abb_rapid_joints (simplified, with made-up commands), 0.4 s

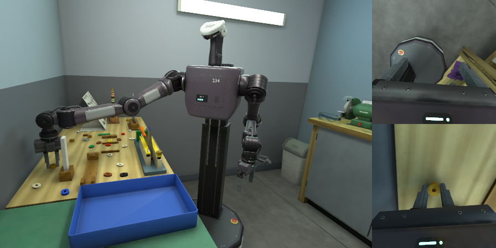R joints 58 26 16 26 21 -87 72, 598 -570 808, 0 0 -100, -82 57 0, 25. L joints -47 -3 2 136 7 -88 59, 222 239 721, 0 0 -100, 93 -36 0, 110. Torso joints 679. Base. Camera 1185 283 1252, -90 -35 -26, -37 93 5
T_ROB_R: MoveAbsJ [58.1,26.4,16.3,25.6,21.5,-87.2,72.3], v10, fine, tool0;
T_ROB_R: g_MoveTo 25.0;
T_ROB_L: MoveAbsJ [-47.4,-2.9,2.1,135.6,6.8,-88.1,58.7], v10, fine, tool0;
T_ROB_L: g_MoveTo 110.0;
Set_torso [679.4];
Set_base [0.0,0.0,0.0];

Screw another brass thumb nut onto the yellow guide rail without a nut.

T_ROB_R: MoveAbsJ [57.2,26.5,14.8,30.6,23.7,-91.9,70.7], v80, fine, tool0;
T_ROB_R: g_MoveTo 0.0;
Set_base [0.1,0.0,0.0];
